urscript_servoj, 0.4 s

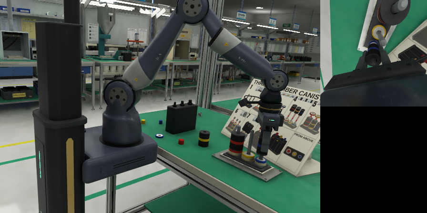R joints 51 41 80 0 58 2, 371 -384 93, 1 -2 -100, 80 60 0, 35. Torso joints 464. Base. Camera -428 -757 413, 64 73 -25, 76 -64 7
servoj([0.8882, 0.7165, 1.3898, -0.0049, 1.0176, 0.0356])
rq_move(175)
set_torso([0.464])
set_base([0.000, 0.000, 0.0000])

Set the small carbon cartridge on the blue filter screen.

servoj([0.8883, 0.7487, 1.4013, -0.0049, 0.9723, 0.0356])
rq_move(196)
set_base([0.000, 0.000, 0.0003])
